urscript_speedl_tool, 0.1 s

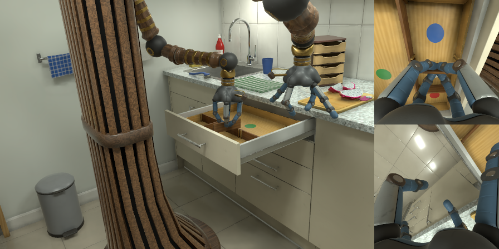R 403 429 1187, 1 100 0, 84 -1 54, 62, tips 0 -41 172, 143 0 160, 0 40 172, -146 0 158. L 140 540 1403, -7 100 -5, -20 -6 -98, 8, tips 0 14 177, 13 2 177, -2 -14 178, -14 -2 177. Base. Camera 1413, -3 35 93, 100 8 0

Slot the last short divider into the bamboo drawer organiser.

speedl(in_tool([0.000, 0.000, 0.000, 0.00, 0.00, 0.00]), a=5) # right
rq_move(175) # right
set_thumb([0.000, 0.000, 0.000]) # right
set_index([0.000, 0.000, 0.000]) # right
set_middle([0.000, 0.000, 0.000]) # right
set_ring([0.000, 0.000, 0.000]) # right
speedl(in_tool([0.002, 0.000, 0.009, 0.00, 0.00, 0.00]), a=5) # left
rq_move(255) # left
set_thumb([0.000, 0.000, 0.000]) # left
set_index([0.000, 0.000, 0.000]) # left
set_middle([0.000, 0.000, 0.000]) # left
set_ring([0.000, 0.000, 0.000]) # left
set_base([0.000, 0.000, 0.00])
